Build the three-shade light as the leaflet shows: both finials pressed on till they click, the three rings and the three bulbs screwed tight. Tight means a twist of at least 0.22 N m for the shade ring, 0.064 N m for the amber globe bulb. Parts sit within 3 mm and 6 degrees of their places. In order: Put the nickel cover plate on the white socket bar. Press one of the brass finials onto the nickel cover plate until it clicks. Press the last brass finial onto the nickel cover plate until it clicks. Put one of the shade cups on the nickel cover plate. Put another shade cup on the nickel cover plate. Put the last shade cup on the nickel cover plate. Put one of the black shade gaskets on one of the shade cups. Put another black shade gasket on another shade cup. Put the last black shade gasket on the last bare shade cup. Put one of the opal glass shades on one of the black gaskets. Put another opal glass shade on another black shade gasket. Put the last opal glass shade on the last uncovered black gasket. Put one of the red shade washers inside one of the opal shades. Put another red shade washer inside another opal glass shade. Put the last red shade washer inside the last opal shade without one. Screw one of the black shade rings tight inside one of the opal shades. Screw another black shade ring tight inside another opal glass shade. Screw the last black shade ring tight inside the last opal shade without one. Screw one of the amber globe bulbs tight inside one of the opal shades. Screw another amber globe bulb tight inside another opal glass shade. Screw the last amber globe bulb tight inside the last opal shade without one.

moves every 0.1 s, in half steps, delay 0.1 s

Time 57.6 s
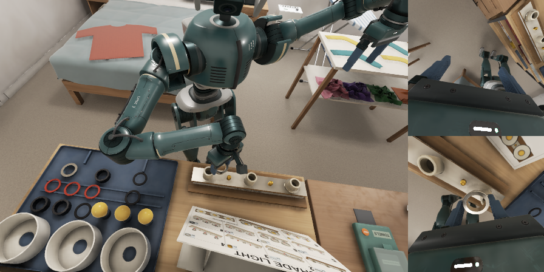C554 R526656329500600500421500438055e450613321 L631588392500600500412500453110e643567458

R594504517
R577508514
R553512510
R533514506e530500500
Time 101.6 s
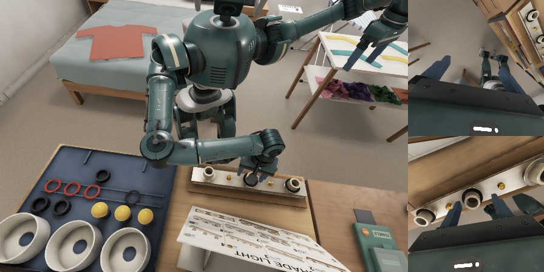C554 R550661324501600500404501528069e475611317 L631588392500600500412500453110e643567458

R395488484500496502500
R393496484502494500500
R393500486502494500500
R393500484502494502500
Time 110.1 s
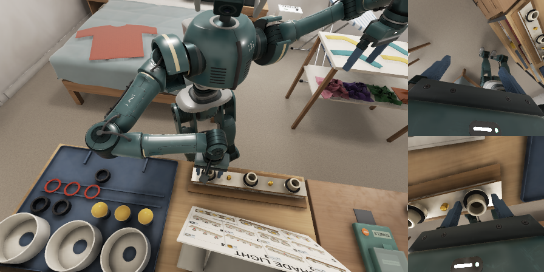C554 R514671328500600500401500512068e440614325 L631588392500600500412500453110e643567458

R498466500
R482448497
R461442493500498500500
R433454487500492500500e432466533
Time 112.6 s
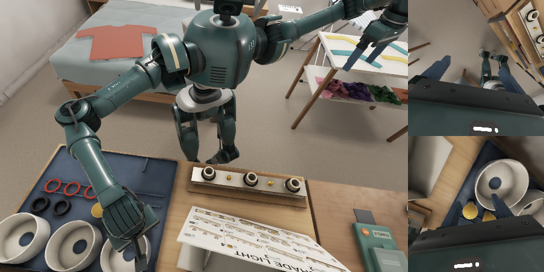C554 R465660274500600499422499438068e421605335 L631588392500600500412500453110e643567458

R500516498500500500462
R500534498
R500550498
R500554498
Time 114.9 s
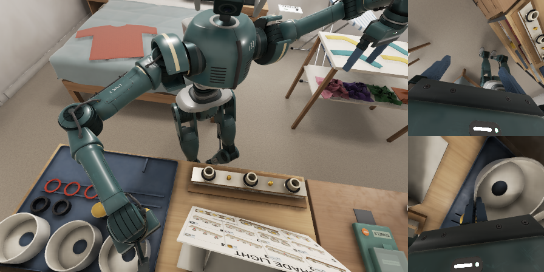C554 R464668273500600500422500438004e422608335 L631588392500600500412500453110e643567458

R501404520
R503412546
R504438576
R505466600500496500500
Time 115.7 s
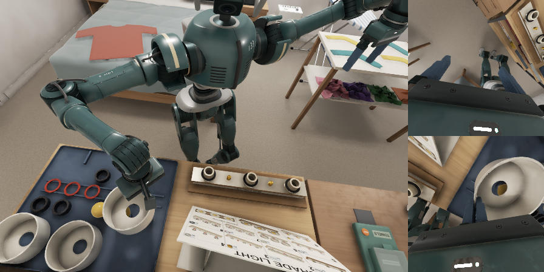C554 R467647304500600500426500433004e409600348 L631588392500600500412500453110e643567458

R550500601500484502500
R571500587500482500500
R587500570500482500500
R598500557500484500500e560512421
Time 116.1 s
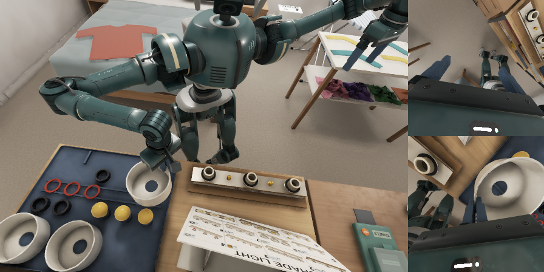C554 R478647324500600499434500425004e407600351 L631587392500600500412500453110e643567458

R605500542500484500500e586506409
R609498532500484500500
R610498526500482500500
R612498520498482500500
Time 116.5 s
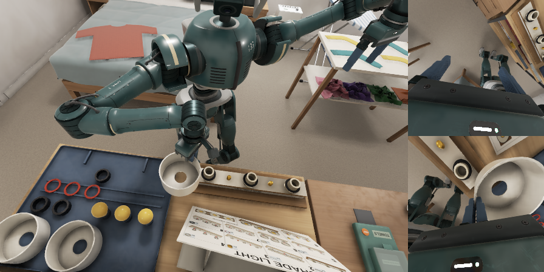C554 R504647333500600500445500416004e430602329 L631587392500600500412500453110e643567457

R613498512498484500500
R615498508498484500500
R615498506498484500500
R613498504498484500500
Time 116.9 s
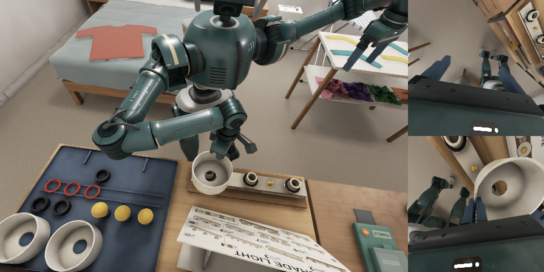C554 R528647335500600500456500410004e457604318 L631588392500600500412500453110e643567457

R612498500498484500500
R614498498498484500500
R614498498498484498500
R614498500498484498500
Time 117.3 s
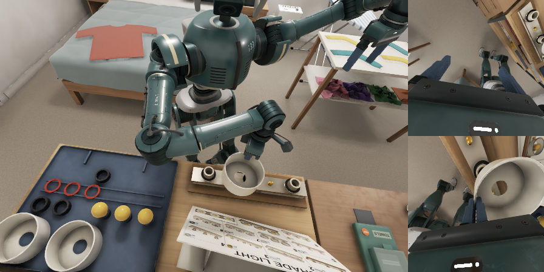C554 R550647336499600501466500406004e476604316 L631588392500600500412500453110e643567457

R612498500498484498500
R614496500498484500500
R614498498498488500500
R612500498498492498500
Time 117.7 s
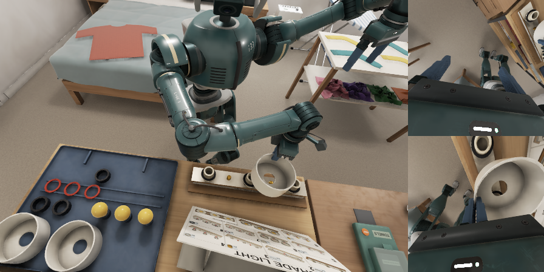C554 R574647336499600501477501403004e499602321 L631588392500600500412500453110e643567457

R600504497
R584506496496498498500
R558512496
R534514495
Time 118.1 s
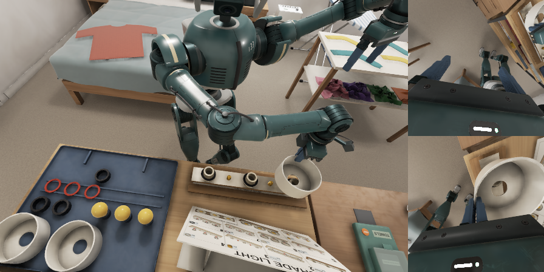C554 R594649336499600501480500402004e518601332 L631588392500600500412500453110e643567457

R514510495
hold
R500498498
hold
hold
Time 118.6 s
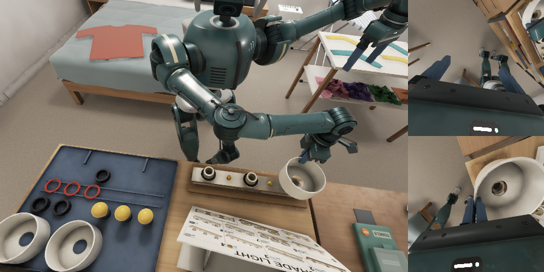C554 R597651336500600500479500402004e522601335 L631588392500600500412500453110e643567457

R500510498
R498522496
R498530496
R500528498
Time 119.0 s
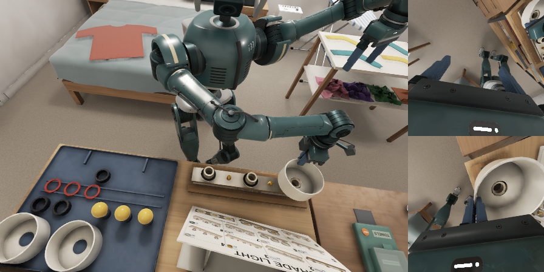C554 R597654336500600500479500402004e522603335 L631588392500600500412500453110e643567458

R500526500
R500522500
R500512498
hold
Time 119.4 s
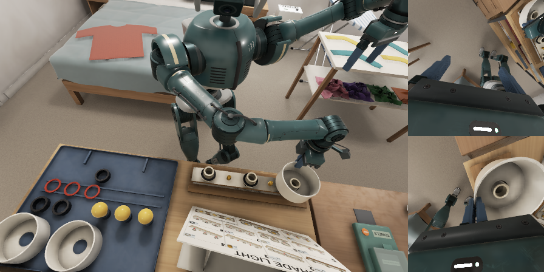C554 R597659336500600500479499402004e522605335 L631587392500600500412500453110e643567458

R500506498
hold
R500508498500500500526
hold
hold
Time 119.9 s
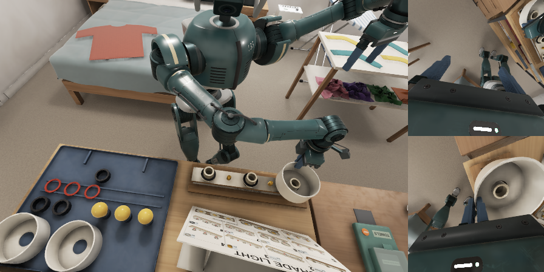C554 R597660335500600499479499402011e522605335 L631588392500600500412500453110e643567458

hold
hold
hold
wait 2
R500482500
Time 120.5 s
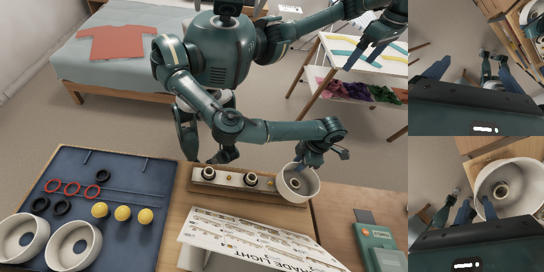C554 R597660335500600499479499402030e522606335 L631588392500600500412500453110e643567457

R496464500
R480448497
R457444493
R427456487
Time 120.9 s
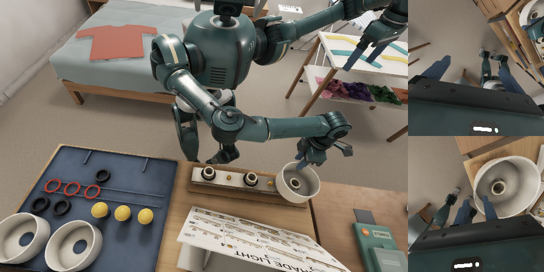C554 R595653335500600499479499402030e520603333 L631588392500600500412500453110e643567458

R405474485502502500500
R392488482502506500500
R390496482502510502500
R391500484502512502500
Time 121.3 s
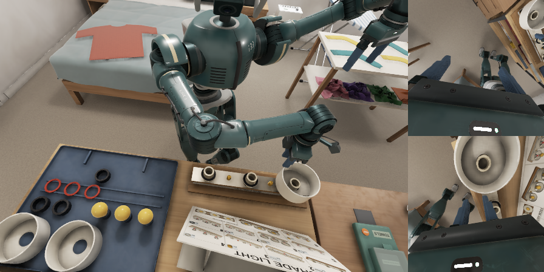C554 R577646332501600499478499403030e503601323 L631588392500600500412500453110e643567458

R393502484502514502500
R390502482500516502500
R390502482500516502500
R392502482502514502500
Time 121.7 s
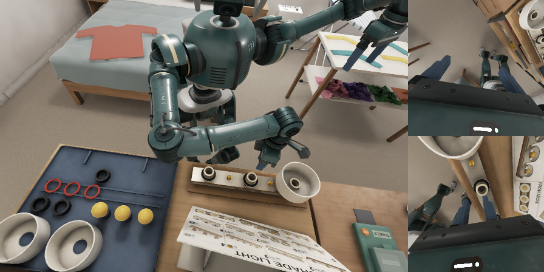C554 R554646328501600499468499405030e480602317 L631588392500600500412500453110e643567458

R392502480502514500500
R392502478502516500500
R392502478502516502500
R394500474500516502500
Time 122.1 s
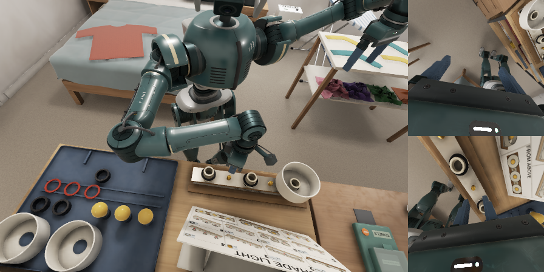C554 R530646324501600499458500409030e456603318 L631588392500600500412500453110e643567458

R396500472500514500500
R395500470502514500500
R395500468502514502500
R397500466500516502500
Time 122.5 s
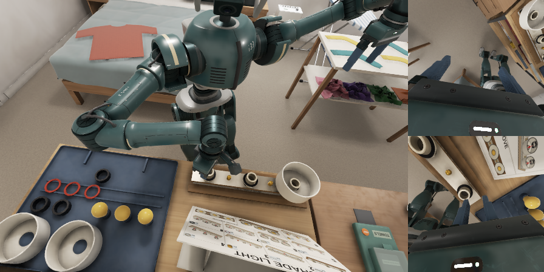C554 R508646318501600500448500415030e434603326 L631588392500600500412500453110e643567458

R399500463500516500500
R399500461500514500500
R401502459500514500500
R402502455500516500500
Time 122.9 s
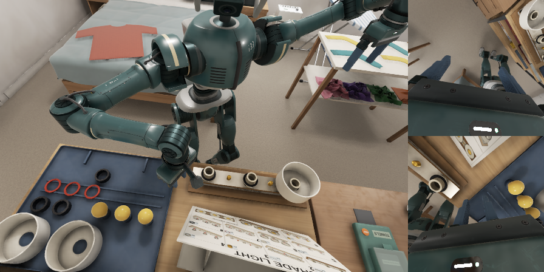C554 R486646310501600500439500421030e417602339 L631588392500600500412500453110e643567458

R402500453500516502500
R402500451500514502500
R404500449500514500500
R406500447500514500500
